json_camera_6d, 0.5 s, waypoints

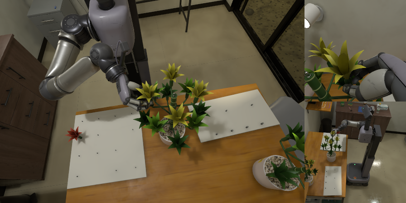R -10 -3 473, 90 32 30, -19 90 -39, 8, tips 12 28 104, 21 48 106, 5 50 105, -9 36 47. Base. Camera 807, -9 -47 -88
{"arm": {"position": [-0.010, -0.003, 0.473], "rotation": [0.397, -0.292, -0.870, -0.189, 0.902, -0.388], "gripper": 0.008, "thumb": [0.012, 0.028, 0.104], "index": [0.021, 0.048, 0.106], "middle": [0.005, 0.050, 0.105], "ring": [-0.009, 0.036, 0.047]}, "base": [0.000, 0.000, 0.000]}

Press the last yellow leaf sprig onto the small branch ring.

{"arm": {"position": [-0.009, 0.002, 0.483], "rotation": [0.398, -0.291, -0.870, -0.189, 0.902, -0.388], "gripper": 0.000, "thumb": [0.014, 0.038, 0.101], "index": [0.019, 0.042, 0.104], "middle": [0.005, 0.047, 0.104], "ring": [-0.009, 0.036, 0.047]}, "base": [0.000, 0.000, 0.000]}
